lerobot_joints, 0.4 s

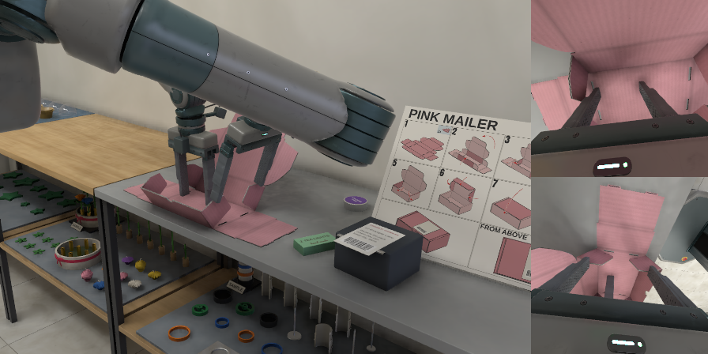R joints 58 40 -73 110 -106 75 -26, 540 -109 82, 0 34 -94, -100 -1 0, 128. L joints 88 15 -124 98 78 -56 89, 557 52 15, 6 0 -100, 1 -100 0, 84. Torso joints 760. Base. Camera -244 -877 492, 71 62 -33, 66 -75 1
{"right_j1.pos": 58.2, "right_j2.pos": 39.9, "right_j3.pos": -73.3, "right_j4.pos": 109.5, "right_j5.pos": -105.7, "right_j6.pos": 75.4, "right_j7.pos": -26.1, "right_grip.pos": 100, "left_j1.pos": 88.5, "left_j2.pos": 15.2, "left_j3.pos": -124.3, "left_j4.pos": 98.5, "left_j5.pos": 78.4, "left_j6.pos": -55.9, "left_j7.pos": 88.7, "left_grip.pos": 66, "t1.pos": 759.7, "forward.pos": 0.0, "left.pos": 0.0, "turn_left.pos": 0.0}

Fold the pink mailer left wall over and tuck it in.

{"right_j1.pos": 57.5, "right_j2.pos": 39.9, "right_j3.pos": -73.6, "right_j4.pos": 109.1, "right_j5.pos": -106.4, "right_j6.pos": 74.8, "right_j7.pos": -26.4, "right_grip.pos": 100, "left_j1.pos": 91.1, "left_j2.pos": 20.4, "left_j3.pos": -121.8, "left_j4.pos": 103.2, "left_j5.pos": 82.0, "left_j6.pos": -55.0, "left_j7.pos": 85.3, "left_grip.pos": 37, "t1.pos": 758.5, "forward.pos": 0.0, "left.pos": -0.2, "turn_left.pos": 0.0}
